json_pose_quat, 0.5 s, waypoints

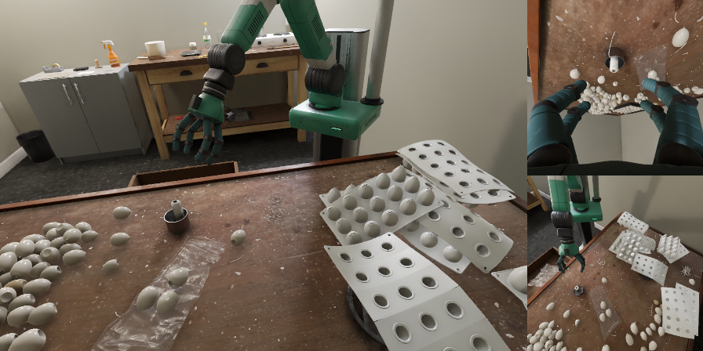R 684 -62 189, 60 -6 -80, 10 100 0, 80, tips 18 -48 147, 18 48 147, -18 48 147, -18 -48 147. Camera 1090 487 520, -66 -53 -53, -59 81 -7
{"arm": {"position": [0.684, -0.062, 0.189], "rotation": [0.320, 0.047, 0.946, -0.016], "gripper": 0.080, "thumb": [0.018, -0.048, 0.147], "index": [0.018, 0.048, 0.147], "middle": [-0.018, 0.048, 0.147], "ring": [-0.018, -0.048, 0.147]}}

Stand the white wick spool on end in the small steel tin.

{"arm": {"position": [0.678, -0.062, 0.201], "rotation": [0.318, 0.047, 0.947, -0.016]}}
